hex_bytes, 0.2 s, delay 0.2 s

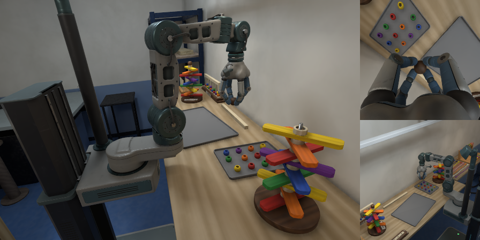R 207 278 768, 0 100 0, -20 0 98, 26, tips 0 -22 157, 23 0 157, 0 24 157, -23 0 157. Base. Camera 498, -3 42 91, 100 8 0

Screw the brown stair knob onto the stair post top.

80C5D173C80880B742ED2800800800800800800800800800800800800800800800
